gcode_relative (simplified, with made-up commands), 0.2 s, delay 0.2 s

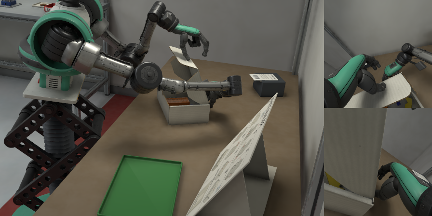R 577 2 55, -21 32 -92, -4 94 33, 36, tips 15 21 124, 23 72 126, 7 72 125, -10 40 66, -22 39 60. L 514 1 255, 28 -18 -94, -96 -14 -26, 50, tips 15 -15 124, 24 -79 125, 6 -79 125, -10 -40 66, -21 -39 60. Base. Camera 294 -1463 748, 6 90 -44, 100 -5 4

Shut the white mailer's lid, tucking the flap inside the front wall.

T1 G91 G1 X0.0 Y0.0 Z0.0 A0.0 B0.0 C0.0 S35.4
T2 G91 G1 X-16.5 Y-2.6 Z-25.3 A1.9 B3.8 C0.0 S50.0
